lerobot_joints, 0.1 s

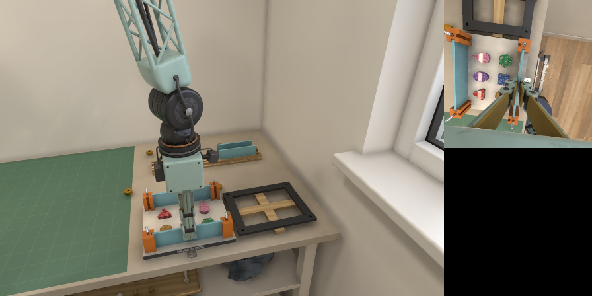R joints 13 42 126 0 12 24, 622 -134 855, 0 0 -100, -59 -81 0, 5. Torso joints 167. Base. Camera 263 -578 1404, 65 58 -48, 66 -75 -3
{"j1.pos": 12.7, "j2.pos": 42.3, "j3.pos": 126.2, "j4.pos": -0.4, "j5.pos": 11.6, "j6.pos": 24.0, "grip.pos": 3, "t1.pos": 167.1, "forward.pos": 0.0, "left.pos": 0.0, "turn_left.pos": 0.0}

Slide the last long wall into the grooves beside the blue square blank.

{"j1.pos": 12.7, "j2.pos": 42.3, "j3.pos": 126.2, "j4.pos": -0.5, "j5.pos": 11.7, "j6.pos": 24.0, "grip.pos": 8, "t1.pos": 167.1, "forward.pos": 0.2, "left.pos": 0.0, "turn_left.pos": 0.0}
